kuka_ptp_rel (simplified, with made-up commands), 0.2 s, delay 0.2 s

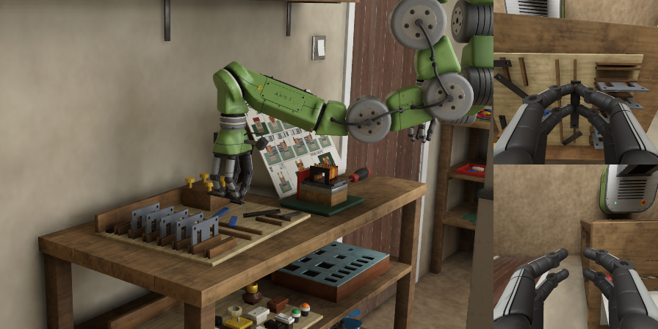R joints 50 -17 69 66 75 -165 -65, 333 -497 135, 0 0 -100, 0 100 0, 22, tips 18 -19 146, 18 19 147, -18 19 147, -18 -19 146. L joints 28 -26 84 52 55 -141 -60, 423 380 117, 0 -1 -100, -5 100 -1, 1, tips 18 6 145, 18 -10 145, -18 -10 145, -18 9 145. Torso joints 774. Base. Camera -519 1608 536, 58 -79 -22, -80 -60 2

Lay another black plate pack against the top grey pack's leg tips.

R: PTP_REL {A1 -0.07, A2 -0.12, A3 0.08, A4 0.05, A5 -0.01, A6 -0.01, A7 0.07}
L: PTP_REL {A1 0.09, A2 0.08, A3 -0.06, A4 -0.04, A5 0.02, A6 0.01, A7 -0.09}
L: GRIP(0.0)
SET_base({forward 0.0, left 38.5, turn_left -0.11})
